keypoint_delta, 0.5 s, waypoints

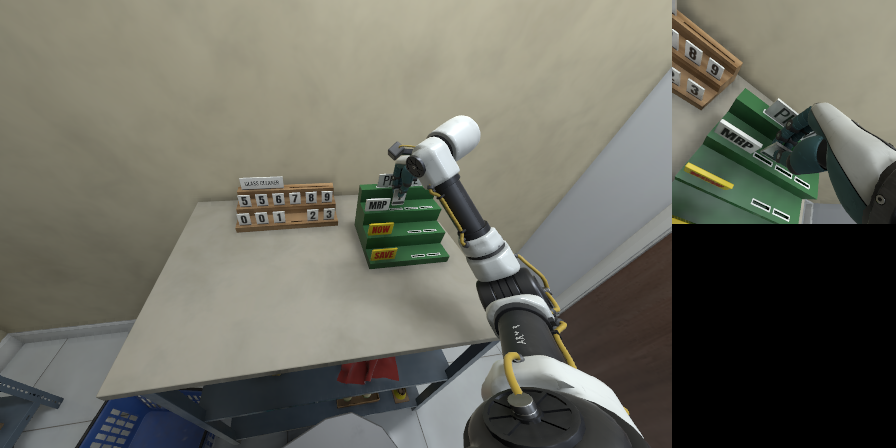R 194 338 545, 0 100 7, -17 -7 98, 0, tips 15 40 125, 24 54 126, 6 54 126, -10 43 56, -22 42 51. Base. Head -28 35. Camera 513, 3 65 76, 100 -5 0

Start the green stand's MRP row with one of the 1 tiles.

R501509504496500489497501489t502518494i498492497m500491496r500500500l500500500 B500500500
